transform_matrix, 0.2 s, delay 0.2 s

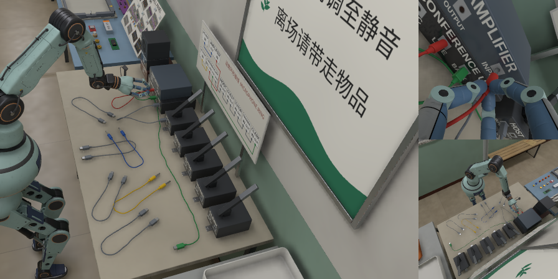R 580 222 105, 92 0 -40, 20 -87 46, 4, tips 0 -10 146, 9 5 145, -8 5 146. Base. Camera 128 -1348 1358, 34 64 -69, 93 -36 13
matrix: 0.345 0.201 0.917 0.580 0.500 -0.866 0.002 0.222 0.794 0.458 -0.400 0.105; gripper: 0.004; thumb: 0.000 -0.010 0.146; index: 0.009 0.005 0.145; middle: -0.008 0.005 0.146
base: 0.000 0.000 0.000

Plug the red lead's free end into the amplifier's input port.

matrix: 0.346 0.202 0.916 0.600 0.500 -0.866 0.003 0.222 0.794 0.457 -0.401 0.106; gripper: 0.002; thumb: 0.000 0.005 0.138; index: -0.009 -0.005 0.133; middle: 0.011 -0.006 0.133
